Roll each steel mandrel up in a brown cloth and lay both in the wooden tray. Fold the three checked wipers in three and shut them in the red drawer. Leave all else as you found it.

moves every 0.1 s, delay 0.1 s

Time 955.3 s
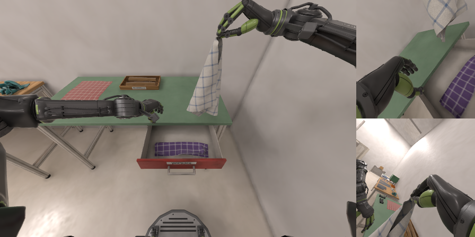C544 R533520369420557516444418512000t514542624i520550625m505549626r488547622l472549610e603524289 L472606361508597523457524413050t515486624i521420626m504421625r487420622l472418610e391543295 E500545

R496499500500510500500 L500496491504502494500
R496499500500510500500 L500496490504502493500
R496499499500510500500 L500495489504502493500
R496499499500510500500 L500495490505502493500
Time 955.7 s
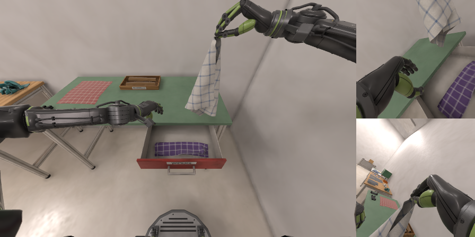C544 R532521370423557529447418520000t514543624i520550625m505549626r488547622l472549610e607523285 L473604357519594529457534416050t515486624i521420626m504421625r487420622l472418610e386548291 E500545

R496499499500511500500 L501495490505502493500
R496499500500511500500 L501496490505502492500
R496498500500511500500 L500496490505502492500
R496499499500512500500 L500496490505502492500
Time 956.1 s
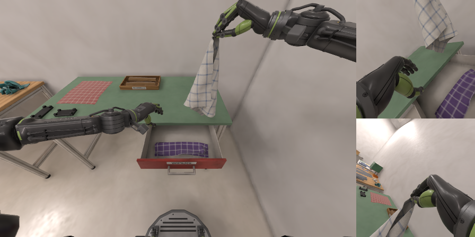C544 R530521371429557541451418529000t514543624i520550625m505549626r488547622l472549610e610523280 L474602353530589535459545420050t515486624i521420626m504421625r487420622l472418610e381554286 E500545

R496499499501512500500 L501495490505502492500
R496499499500512500500 L501496491505502492500
R496499500500512500500 L501497492506502492500
R496499500500512499500 L502497492506502492500
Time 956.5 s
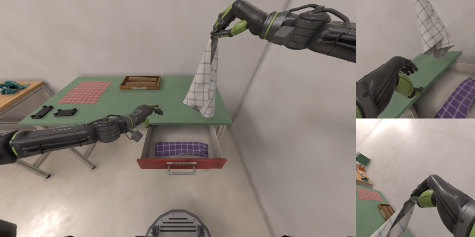C544 R529521372437557553457418537000t514543624i520550625m505549626r488547622l472549610e612521277 L475600350542581540463556425050t515486624i521420626m504421625r487420622l472418610e377560281 E500545

R496498500500512500500 L502497493506502491500
R495498499500513500500 L502496494506502491500
R496500499500513500500 L502497495505502491500e498517490
R496499500500512500500 L502497496504501491500e499517491
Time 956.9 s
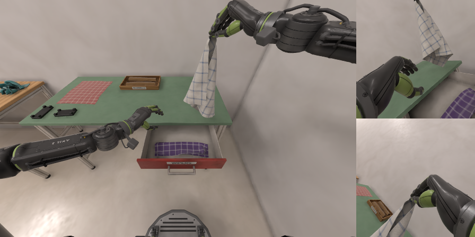C544 R528521373449557564464418545000t514543624i520550625m505549626r488547622l472549610e612518275 L476598348553571545469566432050t515486624i521420626m504421625r487420622l472418610e375569275 E500545

R496499501500510500500 L502498497501498490500e501518493
R496499500500509499500 L503498497498496489500
R497499500500509500500e495497504 L504497497497494488500
R497498500500508500500 L504497497497494488500
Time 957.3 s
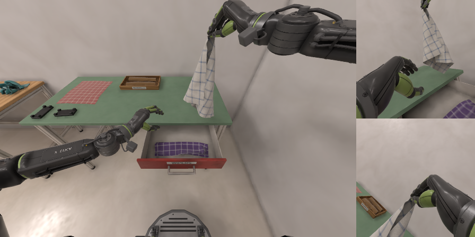C544 R527520374459557571471418550000t514543624i520550625m505549626r488547622l472549610e610515275 L477597347562562547483570431050t515486624i521420626m504421625r487420622l472418610e376576272 E500545

R497499500500508500500 L504497497497494488500
R497499500500508500500 L504497497497494488500
R497499500500508500500 L504497497497494489500
R497498500500509500500 L504497497497494489500
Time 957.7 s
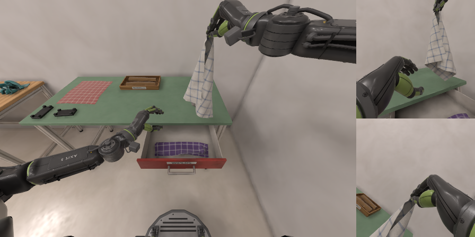C544 R526521374467558575477418553000t514543624i520550625m505549626r488547622l472549610e607513277 L479596346568554550499568427050t515486624i521420626m504421625r487420622l472418610e377583271 E500545

R497499500500509500500 L504498497497494488500e507512501
R496499500500508500500 L504498497497495488500e508512501
R497499500500508500500 L504498497497495489500
R497499500500508500500 L505497497497494489500
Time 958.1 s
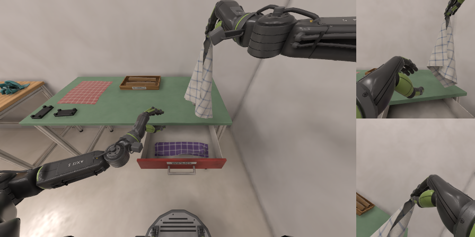C544 R525521375478558579485418555000t514543624i520550625m505549626r488547622l472549610e603510279 L481595346572543554519562424050t515486624i521420626m504421625r487420622l472418610e380588271 E500545

R498499500500508500500 L505497497497494489500
R498499500500508499500 L505498498497494489500
R497499500500508499500 L505499498498495489500
R497499500500508500500e485491505 L505498497498495489500
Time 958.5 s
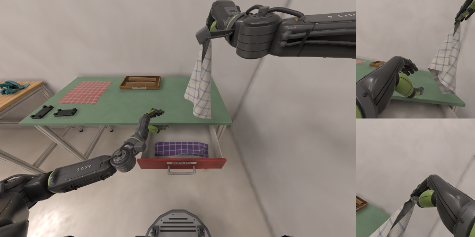C544 R524521376488558581491418557000t514543624i520550625m505549626r488547622l472549610e598507281 L483594345574534558536554424050t515486624i521420626m504421625r487420622l472418610e385595271 E500545

R497498500500508500500 L505498497497494489500
R498498500501508500500 L505498497497495489500
R498499500501508500500 L505498498497495490500e513512502
R498499500500508500500 L505498498497495490500e513512502
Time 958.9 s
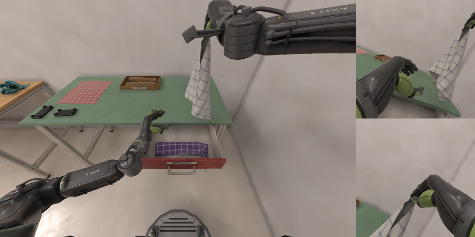C544 R523521377496557582497418557000t514543624i520550625m505549626r488547622l472549610e592504284 L485593344574525562548545425050t515486624i521420626m504421625r487420622l472418610e390602270 E500545

R498499500500507500500 L505498498498495490500e514514501
R498499499500507500500 L505499497498495490500e515514500
R499499499500507500500 L505499497497495490500
R498498499500507500500 L505499498497495491500
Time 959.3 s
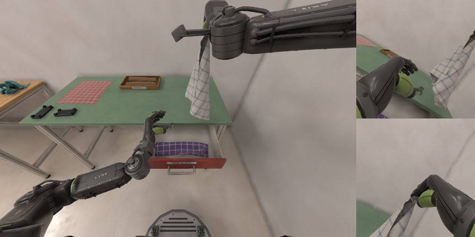C544 R523521377506557582504418557000t514543624i520550625m505549626r488547622l472549610e586502286 L487593344572516568561531427050t515486624i521420626m504421625r487420622l472418610e396608270 E500545

R499499500500507500500 L505499498497495491500
R499499500500507500500 L505499498498496491500
R499499499500506500500 L505499498498496492500
R498499499500506500500e487495502 L504499498498496492500
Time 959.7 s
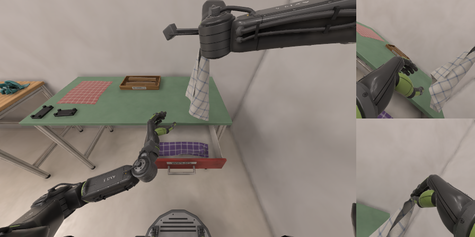C544 R522521378514557581510418557000t514543624i520550625m505549626r488547622l472549610e581500288 L489593344569509572569519431050t515486624i521420626m504421625r487420622l472418610e403614270 E500545

R498499500500506500500 L505499498498496492500
R499499500500506500500 L504500498498496492500
R499499499500505500500 L504499498498496493500
R500499499500505500500 L504499499498496493500
